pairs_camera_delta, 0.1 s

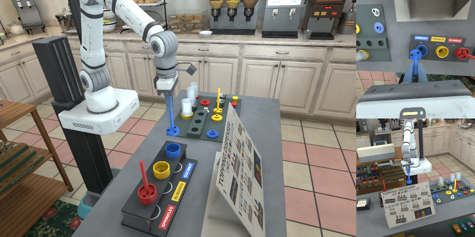R -29 -44 812, 7 83 55, -20 55 -81, 11. Base. Camera 690, -6 -84 -54

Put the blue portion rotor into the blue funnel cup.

position x=-2 y=+20 z=-18 rotation rx=-0.2 ry=+0.6 rz=+0.9 grip=-4 | base forward=+0 left=+0 turn_left=+0.0
